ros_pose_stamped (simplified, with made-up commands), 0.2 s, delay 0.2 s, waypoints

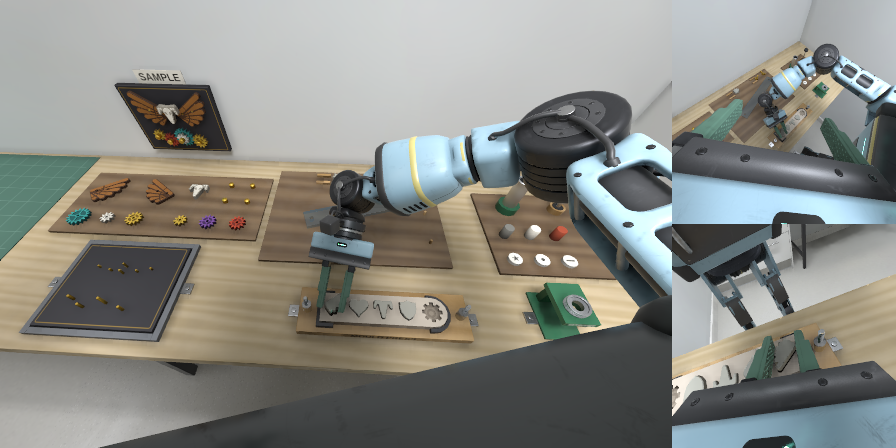R 371 -47 62, -76 36 -55, 42 91 0, 29. L 401 59 529, 27 -72 -64, -94 -35 0, 110. Base. Head -11 51. Camera 176 -15 534, 62 -12 -78, -20 -98 0
right_pose: {position: {x: 0.3711, y: -0.0465, z: 0.0621}, orientation: {x: -0.190, y: -0.858, z: -0.106, w: 0.465}}
right_gripper: {position: 0.0288}
left_pose: {position: {x: 0.4010, y: 0.0589, z: 0.5285}, orientation: {x: 0.743, y: -0.516, z: 0.350, w: 0.244}}
left_gripper: {position: 0.1100}
base: {forward: 0.0000, left: 0.0000, turn_left: 0.000}
head: {pan: -0.200, tilt: 0.890}

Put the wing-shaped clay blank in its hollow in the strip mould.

right_pose: {position: {x: 0.3708, y: -0.0479, z: 0.0544}, orientation: {x: -0.193, y: -0.857, z: -0.106, w: 0.465}}
right_gripper: {position: 0.0256}
left_pose: {position: {x: 0.4010, y: 0.0589, z: 0.5285}, orientation: {x: 0.744, y: -0.515, z: 0.350, w: 0.243}}
base: {forward: 0.0001, left: 0.0003, turn_left: 0.000}
